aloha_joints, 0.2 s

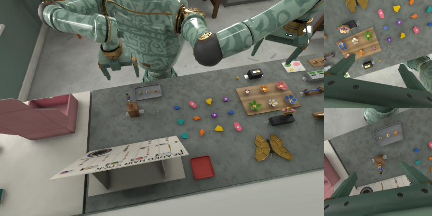R joints 121 1 -86 85 -110 118 17, 428 66 251, -1 0 -100, -49 87 0, 110. L joints 120 21 58 107 13 137 -8, 175 579 308, 0 0 -100, 0 -100 0, 110. Torso joints 254. Base. Camera 749 422 756, -42 -24 -87, -42 91 -5
[2.099, 0.359, 1.011, 1.871, 0.223, 2.391, -0.148, 1.00, 2.115, 0.014, -1.496, 1.492, -1.917, 2.061, 0.302, 1.00, 0.254, 0.000, 0.000, 0.000]

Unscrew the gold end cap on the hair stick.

[2.099, 0.359, 1.011, 1.870, 0.223, 2.391, -0.148, 1.00, 2.088, -0.027, -1.484, 1.407, -1.979, 2.100, 0.701, 1.00, 0.254, 0.000, 0.000, 0.000]
